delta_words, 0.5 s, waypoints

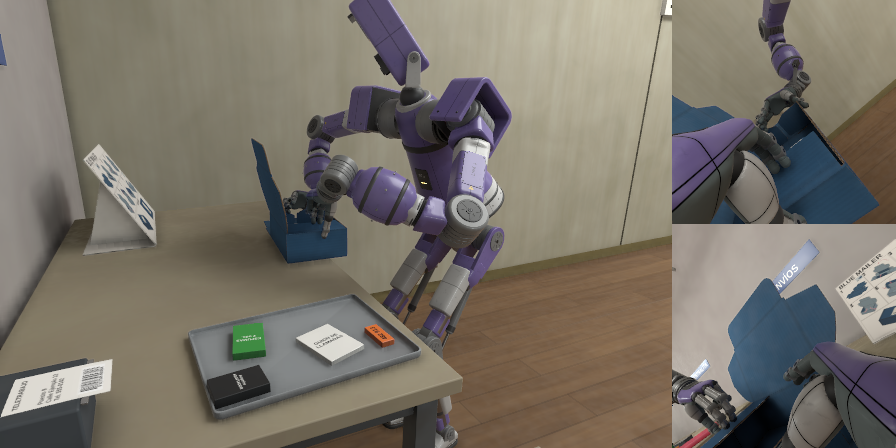R -92 346 1340, 28 17 -94, -87 -36 -32, 96, tips 15 -15 121, 21 102 125, 4 106 125, -13 102 121. L -45 342 1130, -17 96 21, 30 25 -92, 56, tips 15 -11 124, 24 -81 126, 6 -83 125, -10 -40 66. Base. Camera 1230, 0 29 96, 100 1 0

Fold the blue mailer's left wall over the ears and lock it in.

R near 1 tipaway 0t500495498i501513494m500507496r500513497 L right 1 down 28 away 2 tipnear 16 ccw 1 tipleft 1 open 1t500500500i500499500m500501500r500500499 B500500500
